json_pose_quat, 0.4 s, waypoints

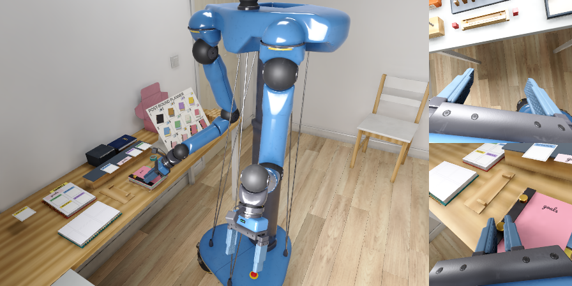R 417 -294 53, 74 -34 -57, -42 -91 0, 17. L 444 457 245, 39 25 -89, 10 -97 -23, 94. Base. Camera 793 841 919, -49 -70 -51, -81 59 -4
{"right": {"position": [0.417, -0.294, 0.053], "rotation": [0.098, 0.866, -0.192, 0.451], "gripper": 0.017}, "left": {"position": [0.444, 0.457, 0.245], "rotation": [0.124, -0.971, -0.024, -0.202], "gripper": 0.094}, "base": [0.000, 0.000, 0.000]}

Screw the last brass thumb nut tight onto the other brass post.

{"right": {"position": [0.418, -0.295, 0.053], "rotation": [0.096, 0.871, -0.193, 0.441], "gripper": 0.032}}
